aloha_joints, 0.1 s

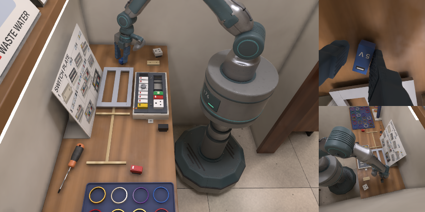R joints 45 46 98 9 31 -85, 473 -409 878, 13 -2 -99, -54 84 -8, 35. Torso joints 226. Base. Camera 766 616 1731, -30 -57 -76, -91 42 4
[0.777, 0.805, 1.703, 0.151, 0.532, -1.477, 0.39, 0.226, 0.000, 0.000, 0.000]

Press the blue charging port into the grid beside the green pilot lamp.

[0.775, 0.777, 1.707, 0.139, 0.556, -1.437, 0.39, 0.226, 0.000, 0.000, 0.000]
